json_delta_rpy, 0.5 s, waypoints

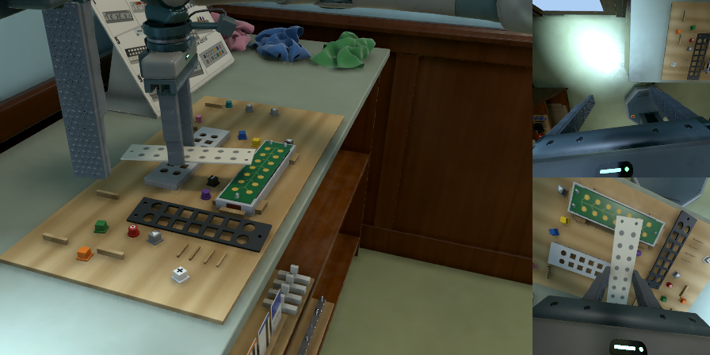R 635 -235 72, -3 0 -100, -7 100 0, 51. L 540 260 283, 0 0 -100, 0 -100 0, 128. Base. Camera 358 489 459, 16 -85 -50, -98 -19 1

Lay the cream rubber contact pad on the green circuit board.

{"right": {"position": {"x": -60.7, "y": -24.0, "z": -2.7}, "rotation": {"roll": 0.3, "pitch": -1.1, "yaw": 58.9}, "grip": 0.35}, "left": {"position": {"x": -0.1, "y": -0.6, "z": 0.2}, "rotation": {"roll": 0.1, "pitch": 0.0, "yaw": 0.0}}, "base": {"forward": 0.3, "left": 0.2, "turn_left": 0.0}}
